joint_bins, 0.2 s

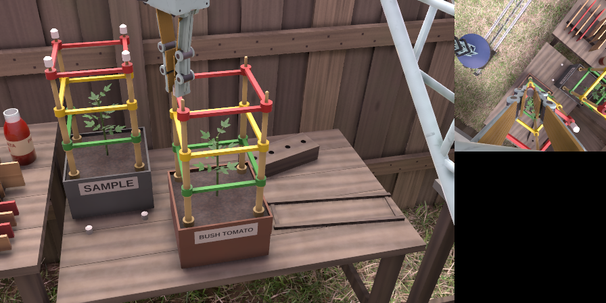R joints 42 35 81 0 64 -104, 662 -574 557, 0 0 -100, 88 -47 0, 18. Torso joints 166. Base. Camera 289 210 1000, 26 -77 -58, -95 -32 1

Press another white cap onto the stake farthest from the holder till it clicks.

129 129 127 128 128 127 0 128 128 128 128
